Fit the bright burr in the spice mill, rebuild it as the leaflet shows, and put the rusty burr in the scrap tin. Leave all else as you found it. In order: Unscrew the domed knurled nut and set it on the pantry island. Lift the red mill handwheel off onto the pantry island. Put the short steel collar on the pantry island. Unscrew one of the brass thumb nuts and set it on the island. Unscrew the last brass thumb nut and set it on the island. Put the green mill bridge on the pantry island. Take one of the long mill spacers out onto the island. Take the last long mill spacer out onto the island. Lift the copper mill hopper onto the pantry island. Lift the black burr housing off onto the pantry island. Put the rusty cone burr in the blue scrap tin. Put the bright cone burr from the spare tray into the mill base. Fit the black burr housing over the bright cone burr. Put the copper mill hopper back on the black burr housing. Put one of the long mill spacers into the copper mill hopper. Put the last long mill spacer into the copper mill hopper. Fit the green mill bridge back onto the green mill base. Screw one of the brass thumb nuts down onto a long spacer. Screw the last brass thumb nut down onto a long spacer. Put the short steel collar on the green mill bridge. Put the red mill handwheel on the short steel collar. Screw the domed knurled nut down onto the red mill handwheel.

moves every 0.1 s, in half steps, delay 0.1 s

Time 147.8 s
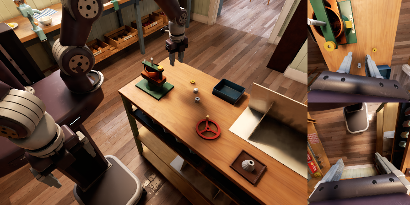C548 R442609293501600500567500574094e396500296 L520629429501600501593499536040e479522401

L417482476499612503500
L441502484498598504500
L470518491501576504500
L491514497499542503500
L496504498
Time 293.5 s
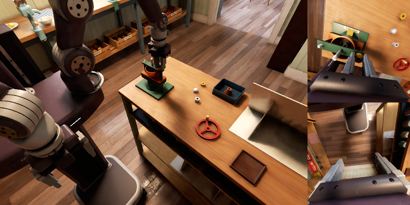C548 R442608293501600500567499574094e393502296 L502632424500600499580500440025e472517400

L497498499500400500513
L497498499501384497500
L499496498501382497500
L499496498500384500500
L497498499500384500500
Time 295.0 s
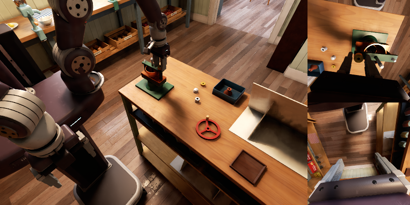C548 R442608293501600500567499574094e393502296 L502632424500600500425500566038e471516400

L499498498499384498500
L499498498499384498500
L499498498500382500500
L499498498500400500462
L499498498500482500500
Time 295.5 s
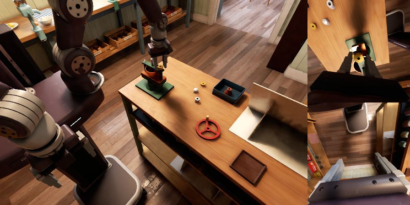C548 R442608293501600500567499574094e393502296 L502632424499600500408499461038e471517400

L497498499502572499500
L499500498502610499500
L499500498500618500500
L497500499500618500500
L497500499501616502500
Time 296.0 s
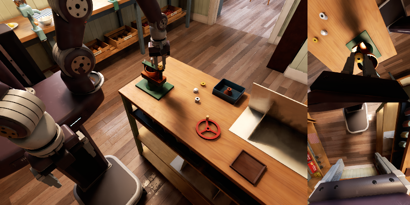C548 R442608294501600500567499574094e393502296 L502632424500600500401500512027e471517399

L497500499501616502500
L497500499500616500500
L497500499501616502500
L497500499503618501500
L497500499503618501500
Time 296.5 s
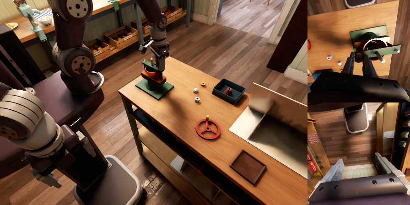C548 R442609293501600500567499574094e393502296 L502632424501600500467501594027e471517400

L497500499501618502500
L497500499503616501500
L497500499503616501500
L497500499503618501500
L497500499503618501500
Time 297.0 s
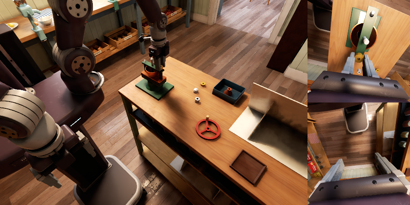C548 R442609293501600500567499574094e393502296 L502632424500600499571500571027e471517400

L497500499502616499500
L497500499502616499500
L497500499502618499500
L497500499500608500500
L497498499500568500500
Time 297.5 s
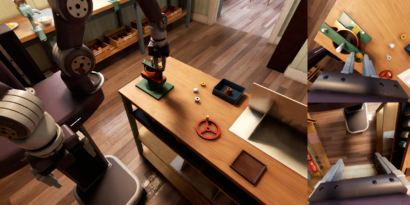C548 R442609293501600500567499574094e393502296 L502632424500600499594500467027e471517400

hold
hold
L497498499502500499500
hold
L497498499500500500500
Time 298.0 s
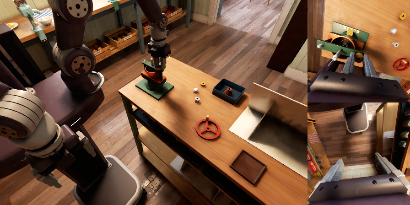C548 R442609293501600500567499574094e393502296 L502632424500600499580500440027e471517400

hold
hold
L497500499500450500515
L497500499500400500511
L497498499500384500500
L499498498500384500500
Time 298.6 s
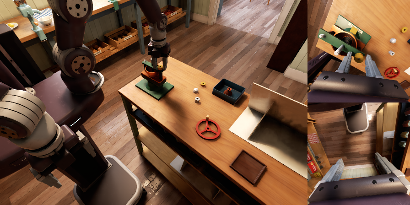C548 R442608293501600500567499574094e393502296 L502632424500600499597500474040e471517400

L499498498499384498500
L499498498499382498500
L499498498500382500500
L499498498500384500500
L497498499500384500500
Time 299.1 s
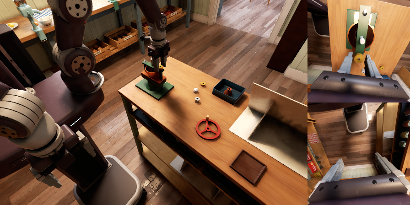C548 R442608293501600500567499574094e393502296 L502632424501600500565500576038e471517400

L497498499499382498500
L499498498499384498500
L499498498497382499500
L499498498498382501500
L497498499500384500500
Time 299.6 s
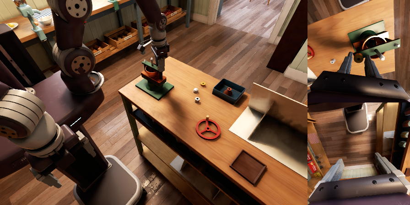C548 R442608293501600500567499574094e393502296 L502632424501600500460500592038e471517400

L499498498499384498500
L499498498499384498500
L497498499500382500500
L497498499500382500500
L499498498500384500500
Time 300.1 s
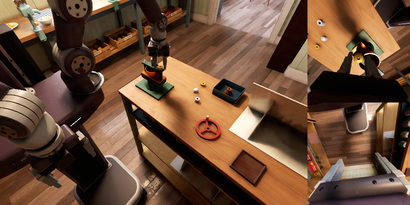C548 R442608293501600500567499574094e393502296 L502632424500600500400500504038e471517400

L499500498500400500462
L499498498502484499500
L499498498502572499500
L499498498500610500500
L498498497500616500500
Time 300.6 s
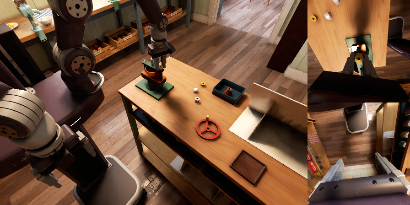C548 R442608294501600500567499574094e393502296 L502632424499600501405500468026e471517399

L496498498500618500500
L496498498500618500500
L496498498500616500500
L496498498501616502500
L496498498501618502500
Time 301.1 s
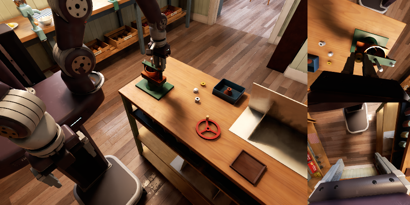C548 R442609293501600500567499574094e393502296 L502632424501600500429500571026e471517399

L496498498501618502500
L496498498501616502500
L496498498501616502500
L496498498503618501500
L496498501503616501500
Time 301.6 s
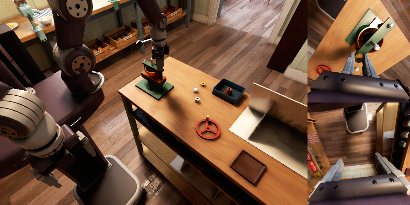C548 R442608293501600500567499574094e393502296 L502632424501600499533501594026e471517400

L496498501503616501500
L497498499500616500500
L497498499500618500500
L497498499502618499500
L497498499503616501500
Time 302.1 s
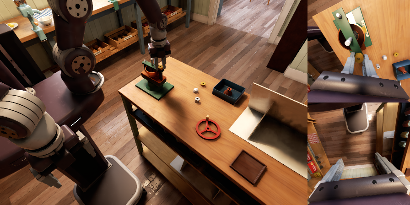C548 R442608293501600500567499574094e393502296 L502632424500600499599500511026e471517400

L497498499503610501500
L497498499500568500500
L497498499500522500500
hold
hold
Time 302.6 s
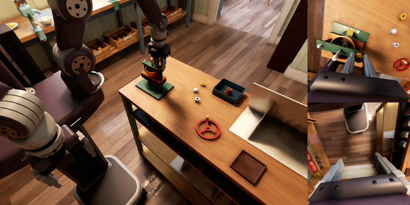C548 R442609293501600500567499574094e393502296 L502632424500600499580500440026e471517400

L497498499500450500514
Re500502500 L497498499500400500512e506496506
L497498499500384500500
L498498501500384500500
L499498498499382498500
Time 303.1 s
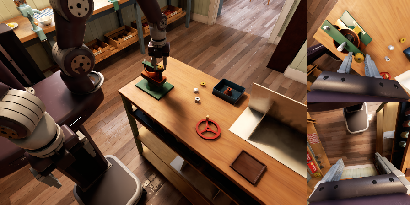C548 R442608293501600500567499574094e393502296 L502632424500600499600500506038e472517400

L499498498499382498500
L499498498500382500500
L499498498500384500500
L499498498500384500500
L497498499500382500500
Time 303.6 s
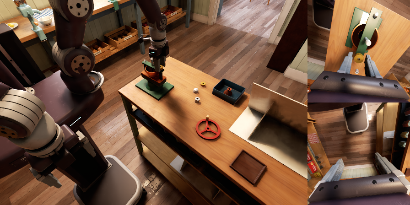C548 R442608293501600500567499574094e393502296 L502632424501600500548500588038e471516400

L497498499499384498500
L499498498499384498500
L499498498499382498500
L499498498499382498500
L497498499500384500500
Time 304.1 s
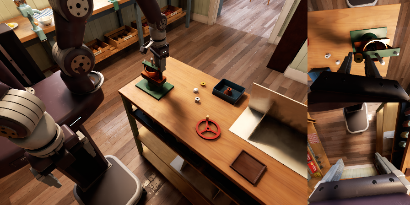C548 R442608293501600500567499574094e393502296 L502632424501600500441500581038e471516400

L497498499500384500500
L499498498499382498500
L498498497499384498500
L498498497499384498500
L499498498499400498462
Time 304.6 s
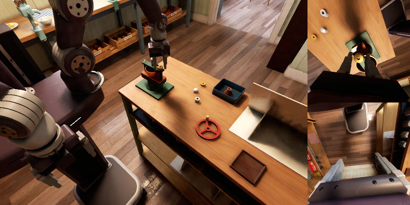C548 R442608293501600500567499574094e393502296 L502632424500600500402500482038e472516400

L497498499500482500500
L497498499500570500500
L496498498501610502500
L496498498501618502500
L496498498500618500500
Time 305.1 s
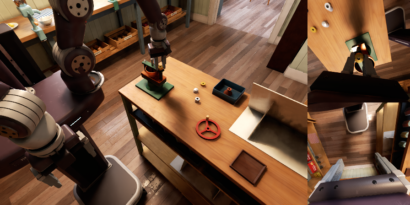C548 R442609294501600500567499574094e393502296 L502632424500600500401500489026e471516400

L496498498500618500500
L496498498501618502500
L496498498501618502500
L496498498501618502500
L496498498501616502500
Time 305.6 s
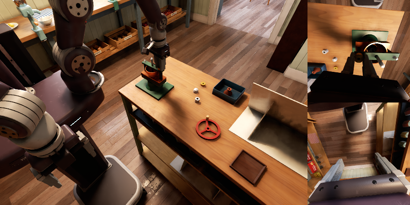C548 R442609293501600500567499574094e393502296 L502632424501600500447500585026e471516400

L497498499501616502500
L497498499501616502500
L497498499501616502500
L497498499503618501500
L497498499503616501500
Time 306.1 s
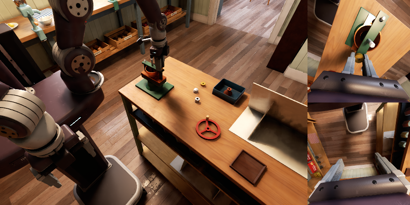C548 R442608294501600500567499574094e393502296 L502632424500600499553501585025e471517400

L497498499502618499500
L496498498502618499500
L496498498502616499500
L496498498502616499500
L496498498502610499500
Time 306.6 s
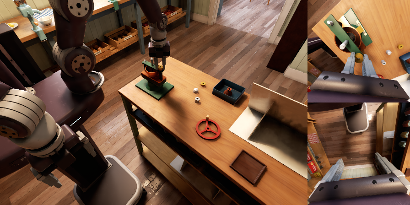C548 R442609294501600500567499574094e393502296 L502632424500600499599500489025e471517400

L496498498502568499500
hold
L496498498500504500500
hold
hold
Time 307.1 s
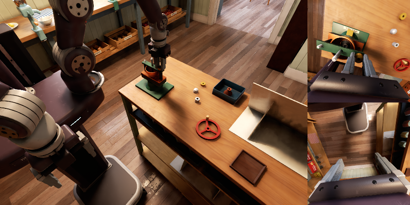C548 R442609293501600500567499574094e393502296 L502632424500600499580500440025e471517400

L496498498500448500515
L496498498500398500513
L497498499500384500500
L500498500500382500500
L500498500499382498500
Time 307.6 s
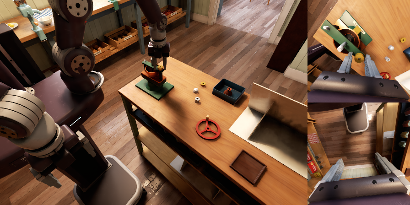C548 R442608293501600500567499574094e393502296 L502632424500600499600500496038e471517400

L499498498499382498500
L499498498500384500500
L499498498500384500500
L497498499500384500500
L497498499500384500500
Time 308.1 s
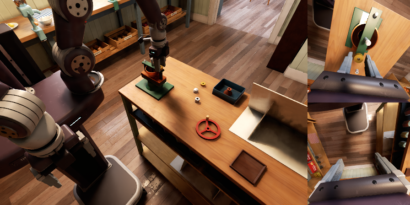C548 R442608293501600500567499574094e393502296 L502632424501600500547500588038e471517400

L499498498499384498500
L499498498499382498500
L499498498499384498500
L499498498500384500500
L497498499500382500500
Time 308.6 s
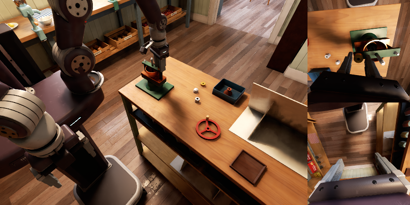C548 R442608293501600500567499574094e393502296 L502632424501600500441500581038e471517400

L497498499499384498500
L499498498499384498500
L499498498499382498500
L499498498499384498500
L497498499500400500462
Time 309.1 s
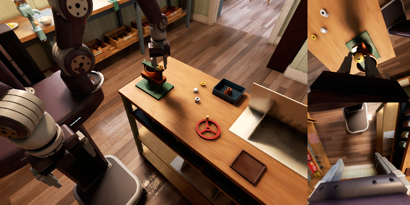C548 R442608293501600500567499574094e393502296 L502632424500600500402500482038e471517400

L496498498500482500500
L499498498500572500500
L499498498500612500500
L498498497500616500500
L498498497500616500500
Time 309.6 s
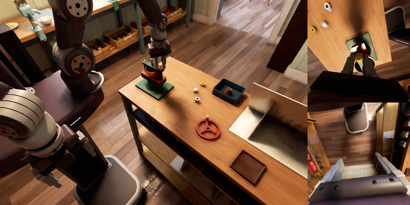C548 R442608294501600500567499574094e393502296 L502632424500600500400500500027e471517400

L496498498500618500500
L496498498503618501500
L496498498503618501500
L496500498501616502500
L494500499501616502500
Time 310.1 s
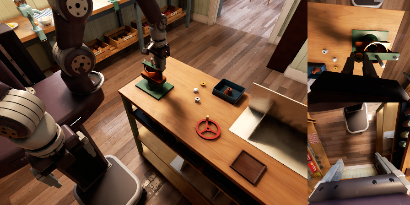C548 R442609293501600500567499574094e393502296 L502632424501600500447500585027e471517400

L494500499501616502500
L494500499501616502500
L494500499503616501500
L496500501503616501500
L496500501503618501500
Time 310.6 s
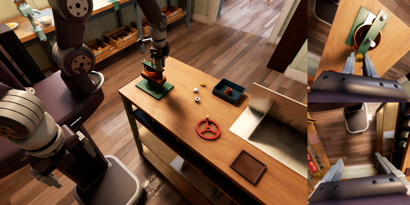C548 R442609293501600500567499574094e393502296 L502632424501600499553501585027e471517400

L496500501503618501500
L496500501503616501500
L497500502503616501500
L497500502502616499500
L497500502502610499500
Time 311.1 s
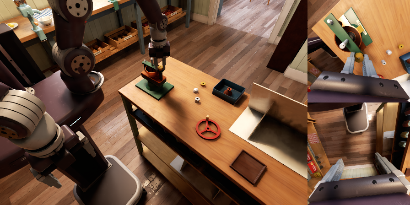C548 R442609293501600500567499574094e393502296 L502632424500600499598500478027e471517400

L498498501502568499500
L498498501502524499500
hold
hold
L498498501500450500515
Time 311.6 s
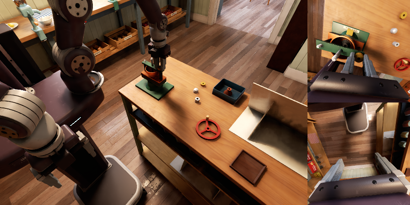C548 R442609293501600500567499574094e393502296 L502632424500600499580500440027e471517400

L498498501500400500511
L497500499502382499500
L496498498502382499500
L498498497500382500500
L499498498499382498500
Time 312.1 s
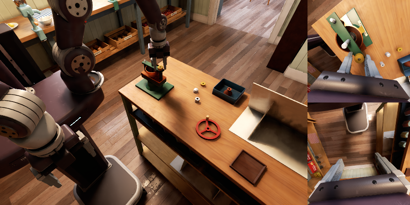C548 R442608294501600500567499574094e393502296 L502633424500600500598500518038e471517400

L500498500499384498500
L499498498500384500500
L497498499500384500500
L497498499499382498500
L499498498499384498500
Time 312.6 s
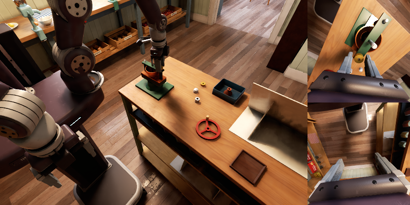C548 R442608294501600500567499574094e393502296 L502633424501600500526500596038e471517400

L499498498497382499500
L499498498497384499500
L499498498500384500500
L499498498500382500500
L497498499500384500500
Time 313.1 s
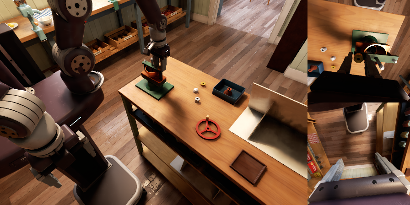C548 R442608294501600500567499574094e393502296 L502632424500600500425500566038e471517400

L497498499499384498500
L499498498499382498500
L499498498500382500500
L499498498500400500462
L499498498502478499500
